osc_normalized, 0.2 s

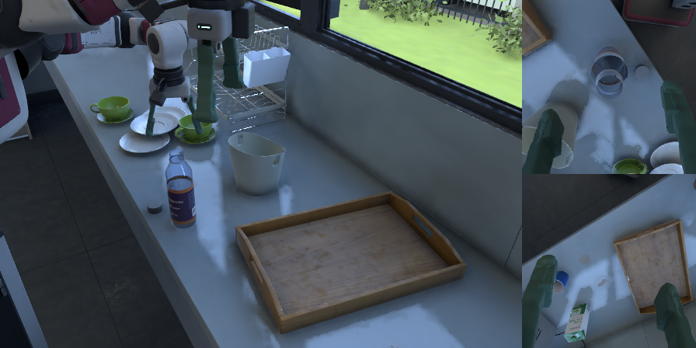R 527 13 537, 0 0 -100, 0 100 0, 100. L 287 342 283, 0 -1 -100, -93 -38 1, 100. Camera 727 -534 794, -21 81 -55, 97 26 1

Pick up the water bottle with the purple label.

[0.000, 0.000, 0.000, 0.000, 0.000, 0.000, -1.00, -0.006, 0.005, -0.045, -0.005, -0.001, 0.079, -1.00]
